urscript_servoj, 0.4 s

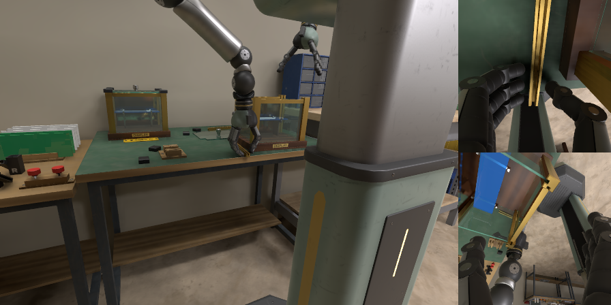R joints 123 64 -121 123 -72 26 -61, 405 -262 1089, -13 27 -95, -87 -50 -2, 126, tips 0 -76 145, 23 74 147, 0 74 147, -23 74 147. L joints 83 1 -127 98 -49 -11 -94, 370 -31 799, -2 -8 -100, -14 -99 8, 26, tips 0 23 145, 23 -21 146, 0 -21 146, -23 -21 146. Torso joints 825. Base. Camera -324 355 1027, 87 -40 -29, -41 -91 3
servoj([2.1468, 1.1164, -2.1154, 2.1507, -1.2523, 0.4548, -1.0565]) # right
rq_move(0) # right
set_thumb([0.000, -0.076, 0.145]) # right
set_index([0.023, 0.074, 0.147]) # right
set_middle([0.000, 0.074, 0.147]) # right
set_ring([-0.023, 0.074, 0.147]) # right
servoj([1.4443, 0.0219, -2.2221, 1.7088, -0.8524, -0.1995, -1.6355]) # left
rq_move(202) # left
set_thumb([0.000, 0.023, 0.145]) # left
set_index([0.023, -0.021, 0.146]) # left
set_middle([0.000, -0.021, 0.146]) # left
set_ring([-0.023, -0.021, 0.146]) # left
set_torso([0.825])
set_base([0.000, 0.000, 0.0000])

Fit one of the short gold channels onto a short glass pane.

servoj([2.1478, 1.1166, -2.1149, 2.1507, -1.2533, 0.4560, -1.0567]) # right
set_thumb([0.000, -0.075, 0.146]) # right
servoj([1.4459, 0.0298, -2.2213, 1.7180, -0.8451, -0.2041, -1.6382]) # left
rq_move(224) # left
set_thumb([0.000, 0.017, 0.145]) # left
set_index([0.023, -0.016, 0.146]) # left
set_middle([0.000, -0.015, 0.147]) # left
set_ring([-0.023, -0.016, 0.147]) # left
set_base([0.000, 0.000, 0.0002])
